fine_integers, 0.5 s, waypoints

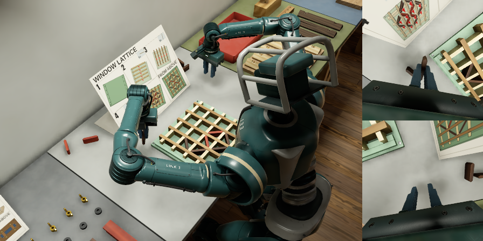R 465 -279 78, 0 0 -100, 100 -9 0, 27. L 457 168 89, 0 0 -100, -81 -58 0, 9. Base. Camera -211 802 1161, 41 -53 -74, -80 -60 -1
46483,-27888,7817,-23142,-21222,-38,2702,45717,16784,8917,-27959,14316,-21,902,0,0,0

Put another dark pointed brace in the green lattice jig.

46489,-27890,7823,-23143,-21224,-48,2702,39865,3645,8381,-28858,12456,69,3,-22,2,0
